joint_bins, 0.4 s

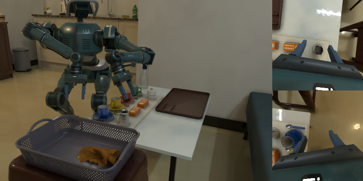R joints 102 -6 -118 81 -93 62 89, 489 86 122, 33 0 -94, 0 -100 0, 74. L joints 66 51 -65 94 46 -103 -81, 532 380 163, 21 45 -87, 91 -42 0, 73. Torso joints 14. Base. Camera 1620 446 543, -95 -3 -31, -4 100 4

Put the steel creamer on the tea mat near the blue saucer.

128 128 128 128 128 128 128 173 130 143 132 133 134 136 106 255 128 128 128 128
